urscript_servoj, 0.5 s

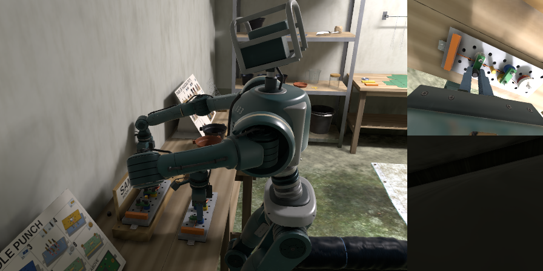R joints 73 28 -91 38 87 -74 11, 604 -326 13, -1 -1 -100, 0 -100 1, 32. L joints 89 29 -121 135 -114 69 -61, 251 102 55, 0 0 -100, 17 -99 0, 15. Torso joints 418. Base. Camera 50 1035 781, 17 -90 -40, -98 -18 -2
servoj([1.2745, 0.4890, -1.5812, 0.6632, 1.5198, -1.2853, 0.1873]) # right
rq_move(181) # right
servoj([1.5618, 0.5146, -2.1162, 2.3513, -1.9824, 1.2005, -1.0572]) # left
rq_move(220) # left
set_torso([0.418])
set_base([0.000, 0.000, 0.0000])

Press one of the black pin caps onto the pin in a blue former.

servoj([1.2752, 0.4916, -1.5814, 0.6676, 1.5194, -1.2859, 0.1896]) # right
rq_move(255) # right
servoj([1.5618, 0.5160, -2.1156, 2.3514, -1.9807, 1.1997, -1.0586]) # left
rq_move(144) # left
